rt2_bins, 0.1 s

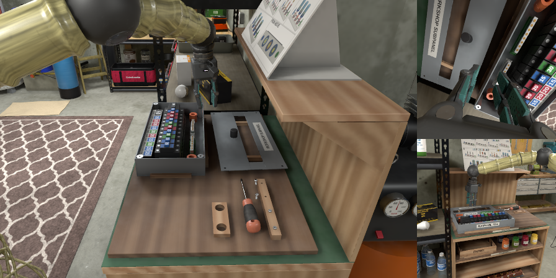R 897 35 144, 8 0 -100, -96 29 -7, 39. Camera 471 -844 558, 38 77 -50, 90 -44 1

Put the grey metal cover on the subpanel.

0 137 112 126 105 138 131 165
